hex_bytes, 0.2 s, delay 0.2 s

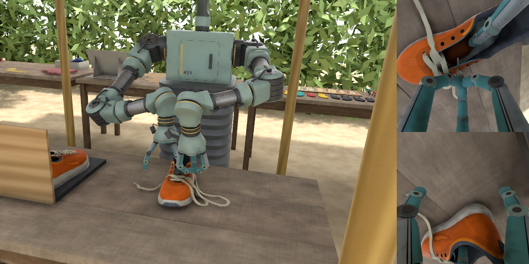R -91 495 1088, 6 100 -6, 98 -5 18, 142, tips 0 -82 146, 71 41 147, -71 41 147. L 5 457 962, 8 97 24, 3 -24 97, 0, tips 0 6 135, 6 -5 135, -6 -4 134. Base. Camera 535, 1 32 95, 100 -5 0

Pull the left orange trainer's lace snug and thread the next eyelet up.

80080080080080080000080080080080080080080080080080A805808800800800FFF800800800800800800800800800800800800
